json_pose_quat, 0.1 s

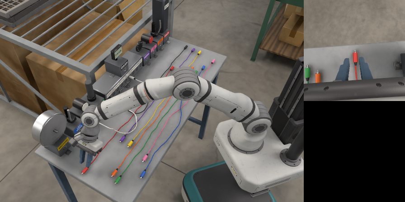R 786 -73 900, 31 27 -91, 67 -74 1, 22. Base. Camera 711 588 1956, -21 -63 -75, -95 31 0
{"arm": {"position": [0.786, -0.073, 0.900], "rotation": [0.072, -0.913, -0.350, -0.199], "gripper": 0.022}, "base": [0.000, 0.000, 0.000]}

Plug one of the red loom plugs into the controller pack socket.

{"arm": {"position": [0.790, -0.069, 0.890], "rotation": [0.077, -0.906, -0.366, -0.198]}, "base": [0.000, 0.000, 0.001]}
